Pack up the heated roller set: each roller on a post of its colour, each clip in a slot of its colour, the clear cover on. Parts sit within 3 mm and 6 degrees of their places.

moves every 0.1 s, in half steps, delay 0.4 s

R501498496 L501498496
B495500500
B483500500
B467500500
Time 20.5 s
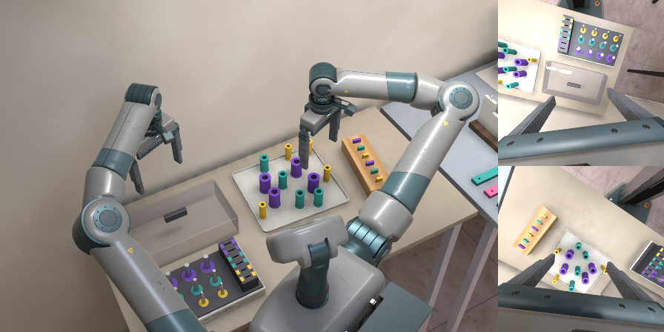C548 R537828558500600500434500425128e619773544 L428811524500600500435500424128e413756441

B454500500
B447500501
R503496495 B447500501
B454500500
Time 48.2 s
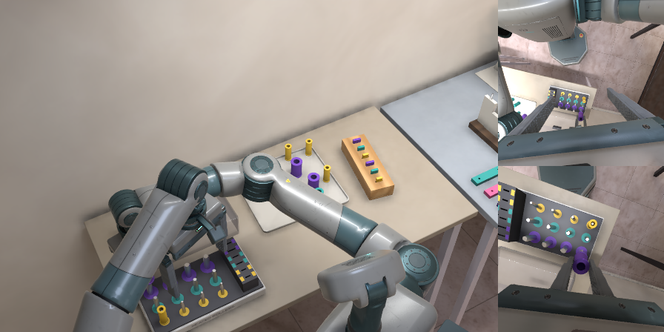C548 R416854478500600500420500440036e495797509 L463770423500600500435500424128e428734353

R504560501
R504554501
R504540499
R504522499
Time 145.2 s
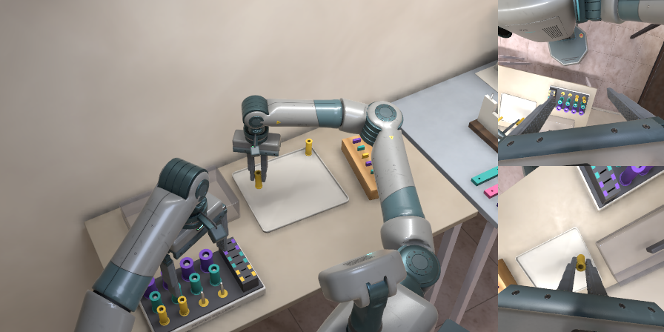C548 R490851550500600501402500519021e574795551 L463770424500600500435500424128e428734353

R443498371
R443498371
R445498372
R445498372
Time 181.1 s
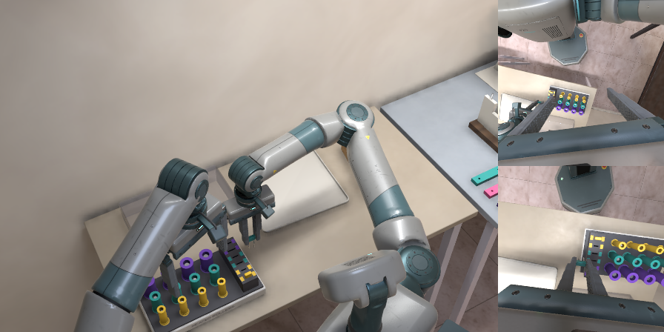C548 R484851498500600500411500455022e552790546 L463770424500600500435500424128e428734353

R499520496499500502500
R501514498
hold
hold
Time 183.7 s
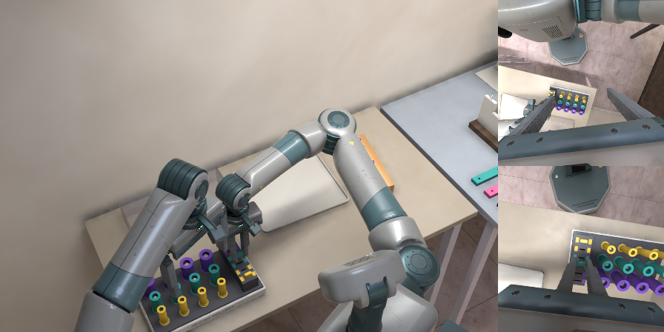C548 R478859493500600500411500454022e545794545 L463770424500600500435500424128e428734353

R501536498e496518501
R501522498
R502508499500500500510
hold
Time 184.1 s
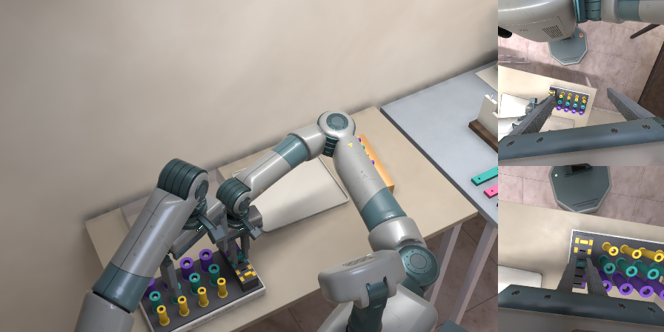C548 R478865493500600500411500454022e545798545 L463770424500600500435500424128e428734353

hold
hold
hold
hold
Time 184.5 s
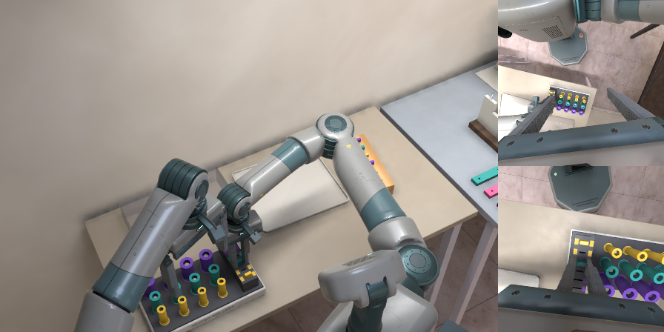C548 R478868493500600500411500454032e545799546 L463770423500600500435500424128e428734353

R501466498
R506436502
R529424524500502500500
R559438551500504500500
R584462576500504500500e613490527
R597484587500506500510e629504528
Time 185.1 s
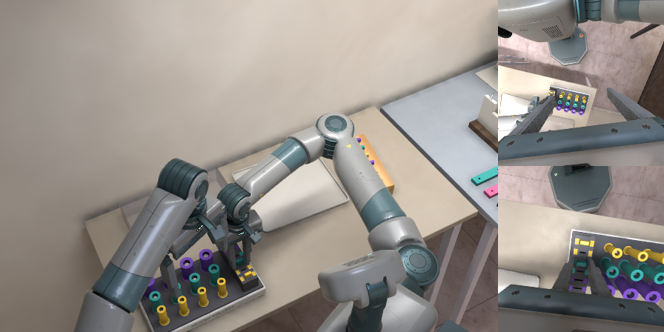C548 R478866493500600500411500454032e545797545 L463770424500600500435500424128e428734353

R600496590e635512523
R602504591500506500500e637518515
R600504590
R602504591501506498500
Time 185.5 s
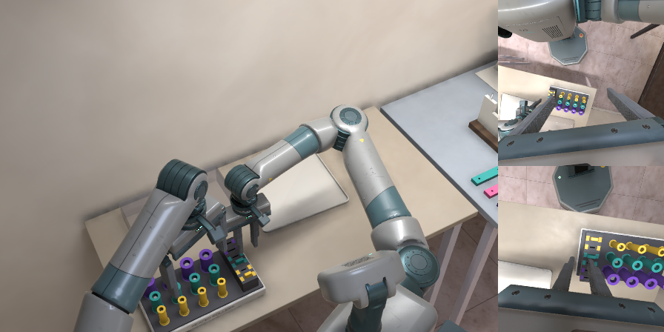C548 R488856502500600500410500456032e562794549 L463770423500600500435500424128e428734353

R602504591501506498500
R600506590501506498500
R600506590502506499500
R600504590502506499500
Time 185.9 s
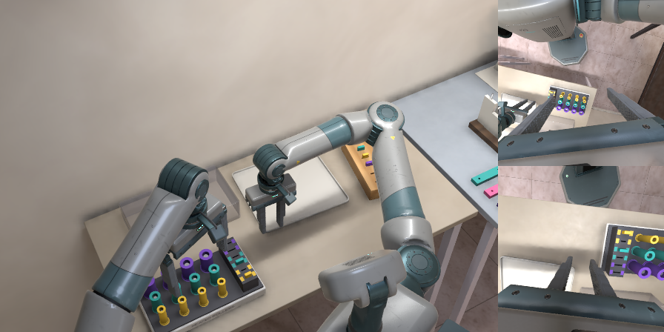C548 R503857516499600499409499458042e581796551 L463770424500600500435500424128e428734353

R600502590502506499500e605518472
R600504590e599514468
R600504592502506499500
R600504590
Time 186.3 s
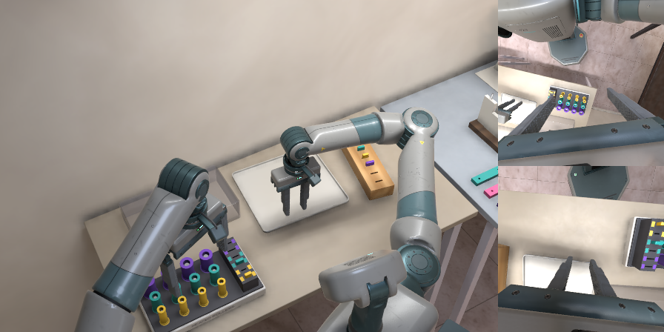C548 R522858534499600499408499462042e608803548 L463770424500600500435500424128e428734353

R600504590500506500500
R600504590500506500500
R600504590
R600504590502506499500
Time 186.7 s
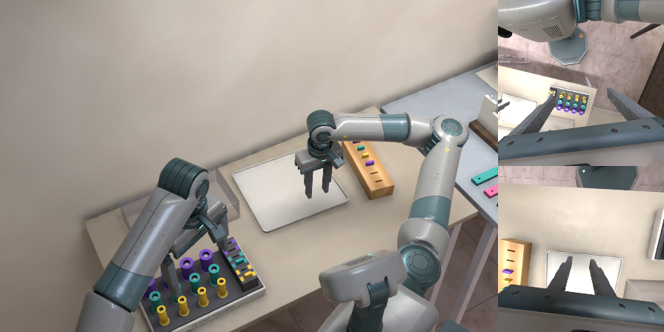C548 R540859551500600500406500465042e625806543 L463770424500600500435500424128e428734353

R600504590502506499500
R599508588502506499500
R594512584502506499500
R585518578
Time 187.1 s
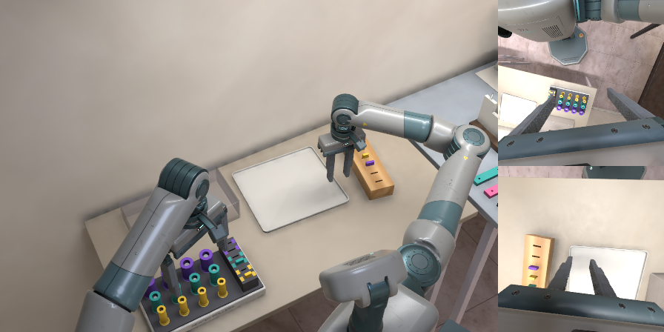C548 R557860567499600499405499468042e637809537 L463770424500600500435500424128e428734353

R569528561502504499500
R550534544
R529534524502502499500
R513526512
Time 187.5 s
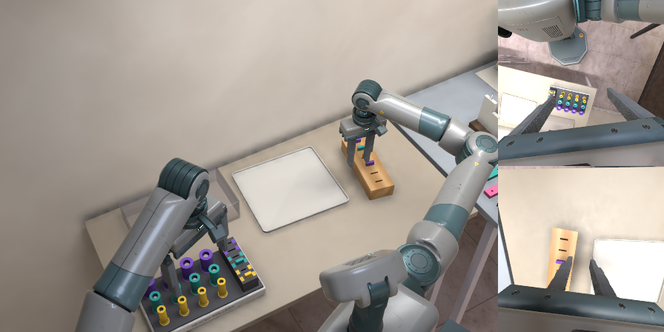C548 R574862582499600499404499471042e642810533 L463770424500600500435500424128e428735353

R503516503
hold
hold
hold
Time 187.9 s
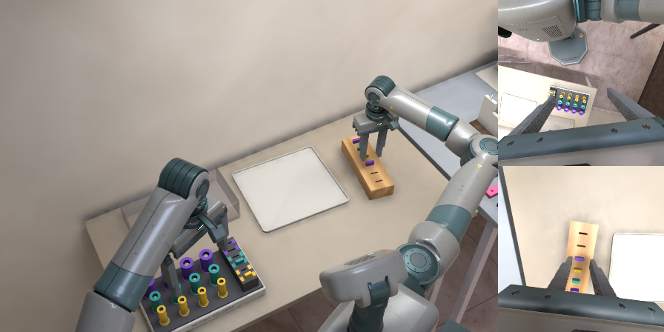C548 R582868590500600499404500472042e644811532 L463770424500600500435500424128e428735353

hold
hold
hold
R497496495
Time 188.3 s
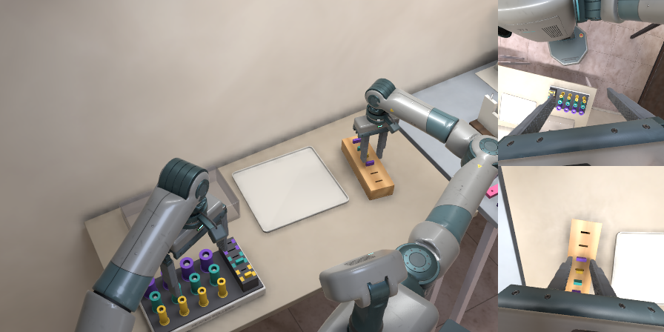C548 R582870590500600500404500472042e644811532 L463770424500600500435500424128e428735353

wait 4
R501514496
R499530496
R499536496
R499532498
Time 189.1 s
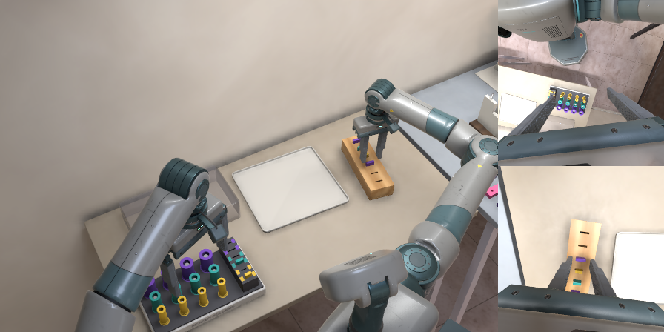C548 R582870590500600500404500472042e644811532 L463770424500600500435500424128e428735353

R501520498
R501512498
hold
hold
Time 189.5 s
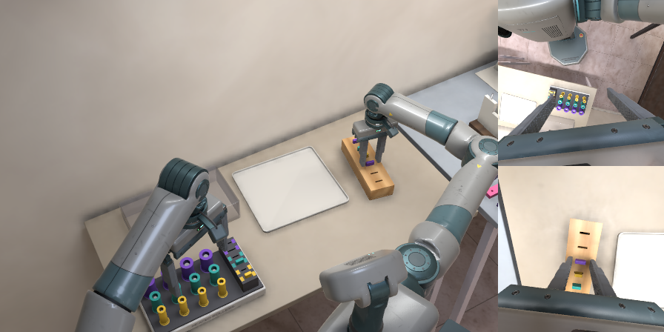C548 R582875590500600500404500472042e644812532 L463770424500600500435500424128e428735353

hold
R501496496500500500460
R501496496500500500460
R501496496500500500460
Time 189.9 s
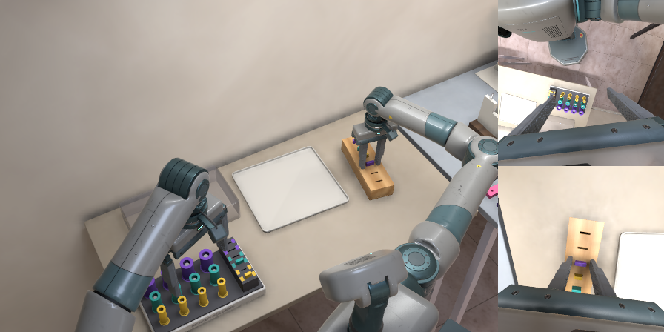C548 R582877590500600500404500472042e644812532 L463770424500600500435500424128e428735353

R499498498500500500490
R499482498502500501490
R499454498502500501490
R499418496
R496388493500498500500
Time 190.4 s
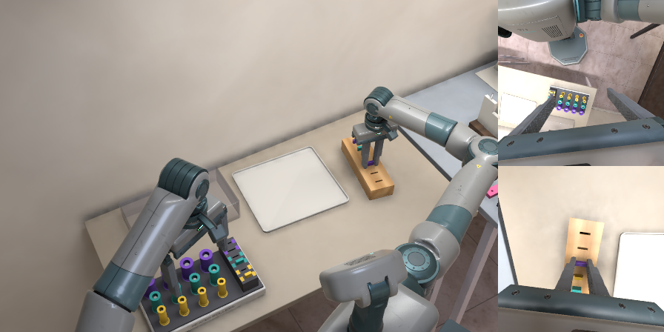C548 R582877590500600500404500472026e644812532 L463770424500600500435500424128e428735353

R477384477
R445400457498496499500
R418430433499496498500
R399456420499494498500e456482526
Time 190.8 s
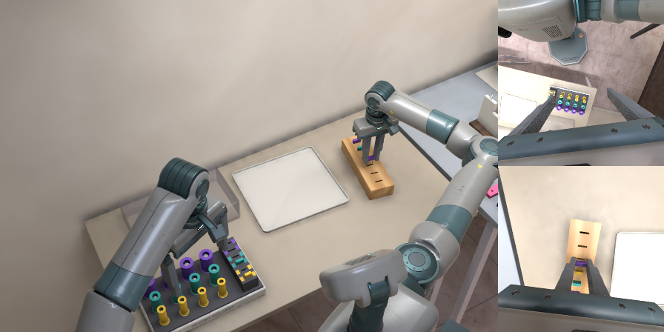C548 R582866589500600501404500472026e644811532 L463770424500600500435500424128e428735353

R393478412498494499500e454480525
R391490411499494502500
R389496409499494502500
R389496409498494501500
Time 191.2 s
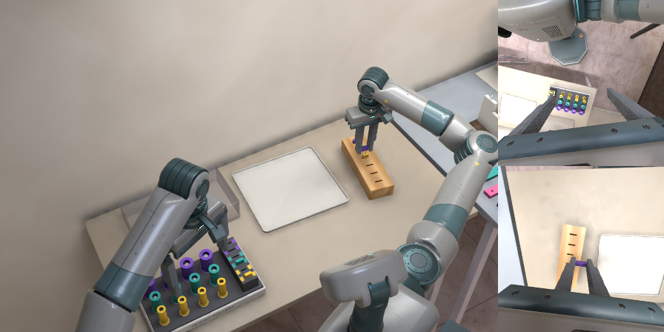C548 R570852580500600501405501470026e638809536 L463770424500600500435500424128e428734353

R388498408498494501500
R388500408498494501500
R388500408e408476534
R388498408499494502500e401474532
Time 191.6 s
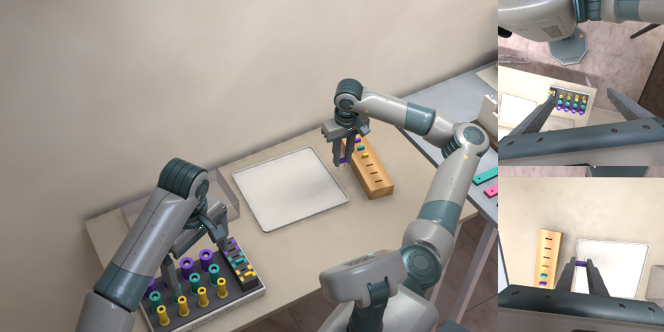C548 R551851566500600501406501466026e629805541 L463770424500600500435500424128e428735353

R388498408499494502500e393476530
R389498409499494502500e386478526
R389498409498494501500e378480522
R389498409498494499500e376478517
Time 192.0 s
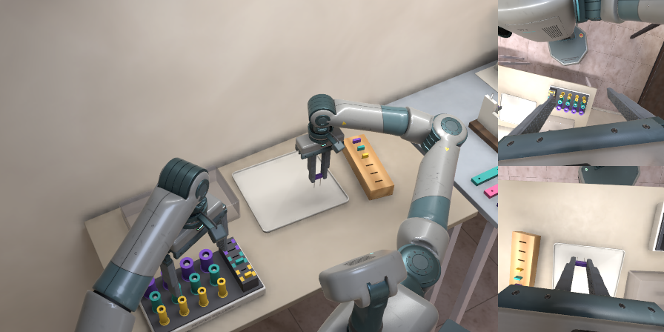C548 R532851551500600500407501464026e614802547 L463770424500600500435500424128e428734353

R389498411499494502500e371478510
R391498411499494502500e371480503
R396496415499494502500e374484498
R401496418e376482490
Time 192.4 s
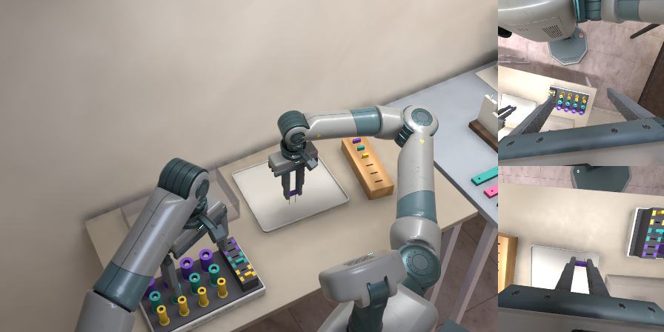C548 R512851535500600500408500460026e594798551 L463770424500600500435500424128e428734353

R408498424500496500500
R417500431500496500500
R425498439499496502500
R434500445499496502500
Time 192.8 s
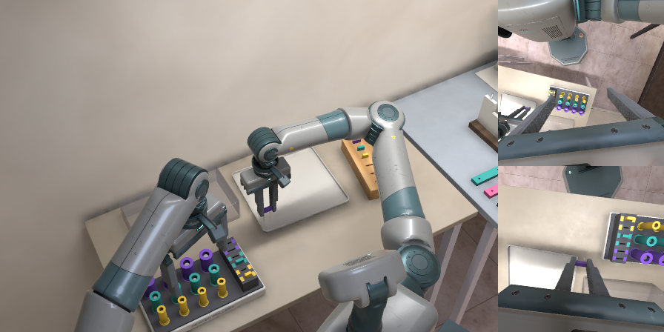C548 R494851521500600500410500457026e572794551 L463770424500600500435500424128e428734353

R442502452
R451506458
R463510468
R478518480
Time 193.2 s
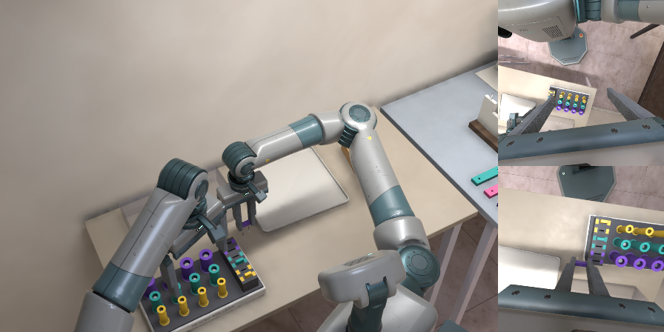C548 R480851510501600500411501455026e555792548 L463770424500600500435500424128e428734353

R490522491
R499520498
R501512498
R502506499
